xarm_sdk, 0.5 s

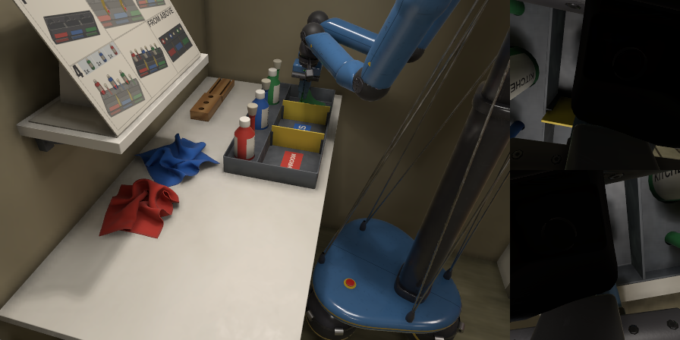R 497 -130 91, 1 12 -99, 94 33 5, 9. L 466 -41 91, 8 -8 -99, -94 -33 -5, 7. Base. Camera -67 1095 704, 43 -66 -62, -83 -56 3
right.set_servo_cartesian([497.4, -129.6, 90.6, 177.0, -6.0, 109.8])
right.set_gripper_position(85)
left.set_servo_cartesian([465.5, -40.7, 90.8, -177.1, -6.0, -70.7])
left.set_gripper_position(59)
base.move(0.0, 0.0, 0.0)

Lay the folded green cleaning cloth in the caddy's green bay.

right.set_servo_cartesian([506.7, -126.9, 70.6, 177.9, -6.1, 109.7])
right.set_gripper_position(74)
left.set_servo_cartesian([474.0, -37.8, 71.0, -178.3, -6.1, -70.7])
left.set_gripper_position(51)
base.move(0.0, -0.1, 0.0)
